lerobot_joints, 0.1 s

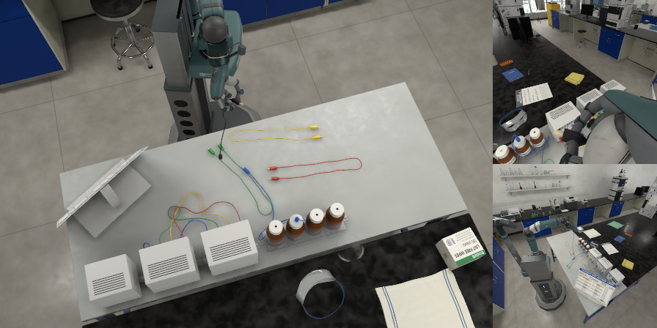R joints 77 -10 95 55 61, 207 -454 571, 58 -16 -80, -52 -82 -22, 2, tips 18 34 106, 20 57 108, 6 46 62. Torso joints 661. Base. Camera 350 -1264 1943, -6 41 -91, 100 9 -3
{"j1.pos": 76.5, "j2.pos": -10.0, "j3.pos": 95.1, "j4.pos": 54.9, "j5.pos": 61.4, "grip.pos": 2, "thumb_x.pos": 17.7, "thumb_y.pos": 34.1, "thumb_z.pos": 106.1, "index_x.pos": 20.0, "index_y.pos": 57.0, "index_z.pos": 107.9, "middle_x.pos": 6.5, "middle_y.pos": 45.6, "middle_z.pos": 62.3, "t1.pos": 661.3, "forward.pos": 0.0, "left.pos": 0.0, "turn_left.pos": 0.0}

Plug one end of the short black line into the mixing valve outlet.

{"j1.pos": 76.5, "j2.pos": -10.0, "j3.pos": 95.1, "j4.pos": 55.0, "j5.pos": 61.4, "grip.pos": 0, "thumb_x.pos": 19.2, "thumb_y.pos": 43.9, "thumb_z.pos": 101.0, "index_x.pos": 20.9, "index_y.pos": 46.9, "index_z.pos": 102.5, "middle_x.pos": 6.5, "middle_y.pos": 45.6, "middle_z.pos": 61.6, "t1.pos": 661.4, "forward.pos": 0.0, "left.pos": 0.0, "turn_left.pos": 0.0}
